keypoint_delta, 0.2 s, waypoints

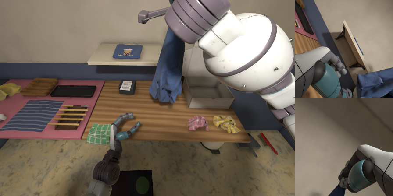R 97 66 526, 11 52 84, 8 -85 52, 0, tips 20 50 153, 29 61 154, 6 60 154. L -70 542 414, 78 -17 61, 62 2 -79, 44, tips 21 -26 153, 30 -91 155, 6 -90 154. Base. Head 0 43. Camera 1505, 0 68 73, 100 0 0

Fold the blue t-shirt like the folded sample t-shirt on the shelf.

R491500504520500496522500495t503515495i499489496m501496499 L513500486498490505488490509t500500500i500500500m500500500 B500500500 E499500
